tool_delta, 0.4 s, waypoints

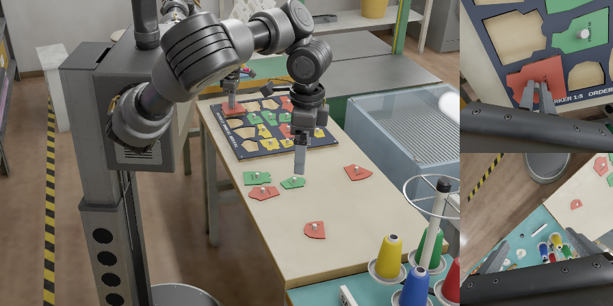R 145 599 940, 0 100 0, 23 0 97, 110. L -6 989 1932, 0 100 -1, -22 -1 -98, 12. Base. Camera 1033, -1 54 84, 100 1 0

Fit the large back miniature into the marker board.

R500500500 L500501508500500501489 B500500500
